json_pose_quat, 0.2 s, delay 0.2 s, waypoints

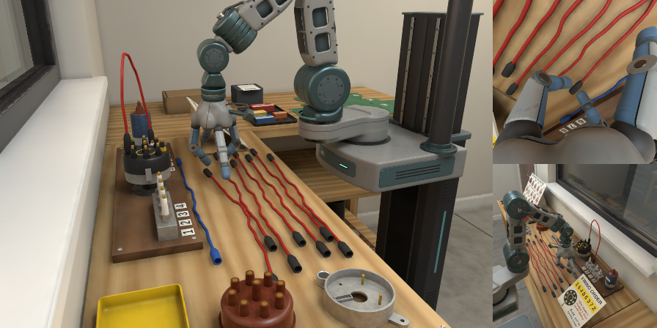R 490 -14 910, 1 -6 -100, 100 -6 1, 19, tips 0 -21 156, 121 0 141, 0 18 155, -120 0 141. Base. Camera 755 963 1283, -32 -88 -36, -94 34 -2
{"arm": {"position": [0.490, -0.014, 0.910], "rotation": [0.027, 0.729, 0.684, -0.018], "gripper": 0.019, "thumb": [0.000, -0.021, 0.156], "index": [0.121, 0.000, 0.141], "middle": [0.000, 0.018, 0.155], "ring": [-0.120, 0.000, 0.141]}, "base": [0.000, 0.000, 0.000]}

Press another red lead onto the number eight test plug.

{"arm": {"position": [0.487, -0.028, 0.910], "rotation": [0.023, 0.727, 0.686, -0.025], "thumb": [0.000, -0.019, 0.157], "index": [0.123, 0.000, 0.140], "middle": [0.000, 0.017, 0.156], "ring": [-0.124, 0.000, 0.138]}, "base": [0.000, 0.000, -0.001]}
